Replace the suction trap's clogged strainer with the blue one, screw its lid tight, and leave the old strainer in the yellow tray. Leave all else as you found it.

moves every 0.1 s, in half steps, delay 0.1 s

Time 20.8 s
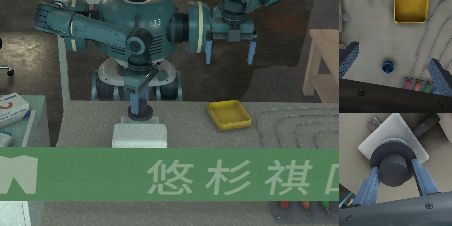C534 R488733603500600500441500419050e420676635 L552697610499600500600501504110e587665672

R500500500501612502500
R500500500501612502500e513474516
R500500500500612500500
R500500500498612501500
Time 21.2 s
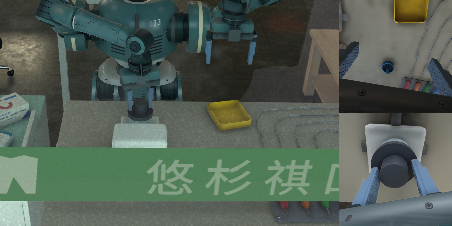C534 R488733603500600500402500478050e422673637 L552697610499600500600501504110e587665672

R500500500500614500500
R500500500500614500500
R501500502501612502500e521472523
R501500502501598502500
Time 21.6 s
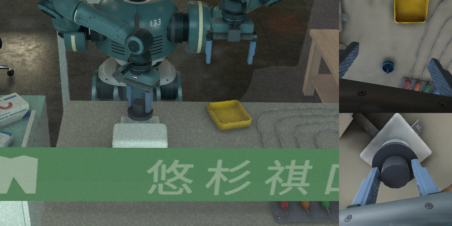C534 R488734603500600500419500558050e424667641 L552697610499600500600501504110e587665672

R502500499500580500460
R499500498500550500460
R500500500500520500460
R500500500500504500490
